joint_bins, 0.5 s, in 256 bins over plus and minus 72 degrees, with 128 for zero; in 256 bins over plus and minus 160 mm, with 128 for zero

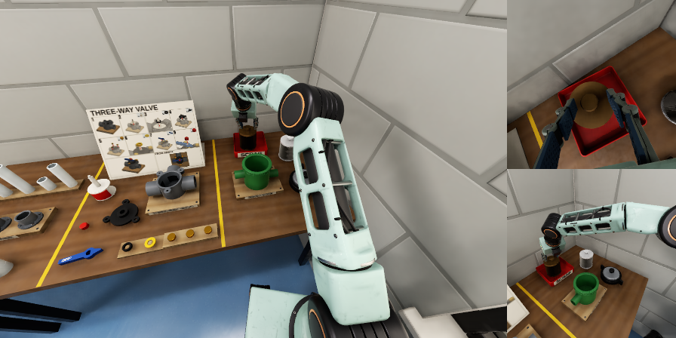R joints -13 52 25 59 -45 49 -132, 756 275 137, 53 0 -85, 0 -100 1, 58. Torso joints 255. Camera 1 146 613, 69 9 -71, 13 -99 0

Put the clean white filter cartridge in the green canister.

140 110 126 151 131 123 134 107 128
